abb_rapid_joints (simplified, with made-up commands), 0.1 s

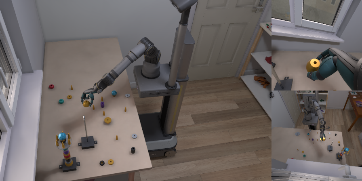R joints -62 35 -28 87 -29 27 108, 548 337 256, 26 43 -87, 85 -52 0, 26, tips 13 12 104, 13 63 105, 5 38 53. Torso joints 573. Base. Camera 480 1444 1453, -15 -70 -70, -99 16 5
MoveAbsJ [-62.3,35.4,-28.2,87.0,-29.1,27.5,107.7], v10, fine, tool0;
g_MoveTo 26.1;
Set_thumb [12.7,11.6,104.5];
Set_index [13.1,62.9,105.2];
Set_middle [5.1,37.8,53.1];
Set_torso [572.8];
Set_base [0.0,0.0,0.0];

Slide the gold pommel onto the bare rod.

MoveAbsJ [-62.4,35.3,-28.3,87.1,-29.2,27.5,107.8], v150, fine, tool0;
g_MoveTo 11.2;
Set_thumb [13.7,26.3,102.4];
Set_index [14.8,48.5,102.3];
Set_middle [5.2,37.9,53.1];
Set_base [30.0,-5.1,1.6];
